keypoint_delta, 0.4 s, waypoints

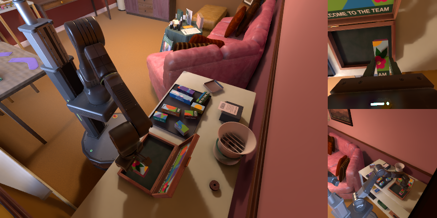R -130 652 257, 0 100 1, -48 1 -88, 38. Base. Camera 768, 0 76 65, 100 0 0

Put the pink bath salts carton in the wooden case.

R493517483498501495503500503 B500500500
